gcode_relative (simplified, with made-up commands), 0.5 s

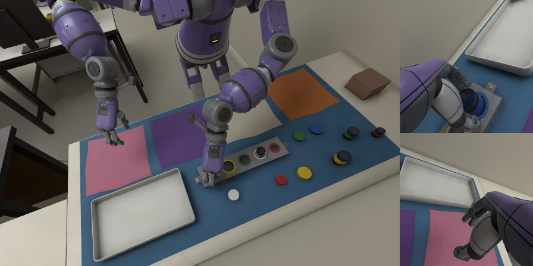R 328 -486 138, 0 1 -100, 84 -54 0, 50, tips 15 14 125, 24 79 126, 6 79 126, -10 40 66. L 544 -244 51, 0 0 -100, -87 49 0, 61, tips 15 -9 124, 23 -84 125, 6 -84 125, -10 -41 66. Base. Camera 773 -317 674, -52 13 -84, 37 93 -9

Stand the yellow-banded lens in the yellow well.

T1 G91 G1 X0.0 Y0.0 Z0.0 A0.0 B0.0 C0.0 S50.3
T2 G91 G1 X1.7 Y5.9 Z34.2 A0.0 B0.0 C1.8 S62.8
T2 M100 (index) 0.1 -1.1 0.0
T2 M100 (middle) 0.0 -1.8 0.0
